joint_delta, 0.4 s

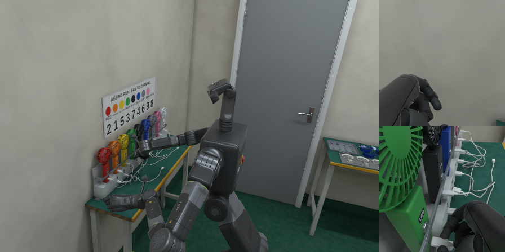R joints 54 29 -67 73 14 -88 152, 615 -290 86, 60 3 -80, -9 -99 -11, 0, tips 15 36 105, 18 57 108, 7 45 62, -10 42 56, -22 41 51. L joints 10 59 -45 129 -25 -64 129, 441 250 161, 67 -33 -66, -67 -66 -34, 12, tips 18 -28 107, 17 -66 108, 6 -44 74, -10 -40 66, -22 -39 60. Torso joints 353. Base. Camera -201 1169 1023, 28 -88 -38, -94 -32 7

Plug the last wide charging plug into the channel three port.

R518470512446515487490499t505518489i504483488m500500500r500500500l501499501 L501499500499501501499500t500500500i500500500m500500500r500500500l500500499 B500500500
